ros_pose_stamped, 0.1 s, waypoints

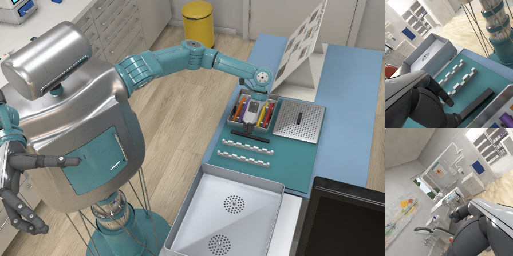R 510 -152 705, 83 55 -11, 54 -84 -11, 96, tips 15 -12 123, 21 106 124, 4 106 125. L 240 571 57, -1 3 -100, -45 89 3, 8, tips 15 -30 125, 15 -63 126, 7 -43 75. Base. Camera 947 -158 1233, -55 36 -75, 63 77 -9
right_pose: {position: {x: 0.5099, y: -0.1516, z: 0.7053}, orientation: {x: -0.722, y: -0.175, z: -0.630, w: 0.226}}
right_gripper: {position: 0.0960}
right_thumb: {thumb_x: 0.0150, thumb_y: -0.0120, thumb_z: 0.1231}
right_index: {index_x: 0.0212, index_y: 0.1056, index_z: 0.1243}
right_middle: {middle_x: 0.0040, middle_y: 0.1063, middle_z: 0.1253}
left_pose: {position: {x: 0.2395, y: 0.5715, z: 0.0570}, orientation: {x: 0.233, y: -0.972, z: -0.017, w: 0.002}}
left_gripper: {position: 0.0081}
left_thumb: {thumb_x: 0.0152, thumb_y: -0.0302, thumb_z: 0.1246}
left_index: {index_x: 0.0152, index_y: -0.0632, index_z: 0.1256}
left_middle: {middle_x: 0.0066, middle_y: -0.0433, middle_z: 0.0746}
base: {forward: 0.0000, left: 0.0000, turn_left: 0.000}

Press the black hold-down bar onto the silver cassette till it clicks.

right_pose: {position: {x: 0.5096, y: -0.1511, z: 0.7056}, orientation: {x: -0.722, y: -0.176, z: -0.629, w: 0.227}}
left_pose: {position: {x: 0.2390, y: 0.5712, z: 0.0578}, orientation: {x: 0.237, y: -0.971, z: -0.017, w: 0.001}}
left_gripper: {position: 0.0079}
left_thumb: {thumb_x: 0.0149, thumb_y: -0.0305, thumb_z: 0.1250}
left_index: {index_x: 0.0153, index_y: -0.0634, index_z: 0.1260}
left_middle: {middle_x: 0.0066, middle_y: -0.0433, middle_z: 0.0747}
base: {forward: 0.0003, left: -0.0005, turn_left: -0.001}
